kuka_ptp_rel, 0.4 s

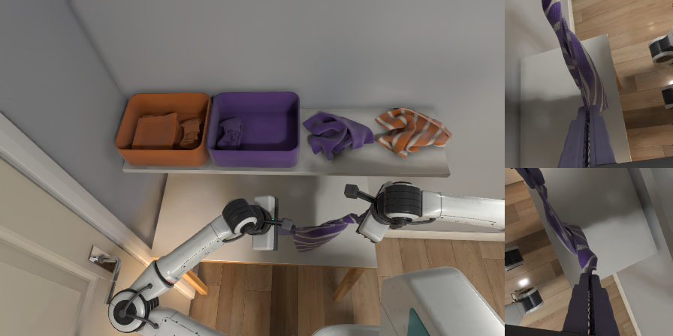R joints 121 15 -86 99 -72 91 26, 410 8 1073, 24 7 -97, 84 -52 18, 3. L joints 108 72 -86 124 -69 76 -39, 402 196 1013, 22 -43 -88, -97 0 -24, 3. Torso joints 299. Base. Camera 61 202 1923, 51 11 -86, 6 -99 -8

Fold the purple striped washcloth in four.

R: PTP_REL {A1 -2.01, A2 0.11, A3 0.31, A4 3.11, A5 -2.21, A6 -0.33, A7 -11.41}
R: GRIP(4.7)
L: PTP_REL {A1 2.76, A2 -2.21, A3 0.78, A4 -0.08, A5 -1.53, A6 5.61, A7 3.24}
L: GRIP(5.0)
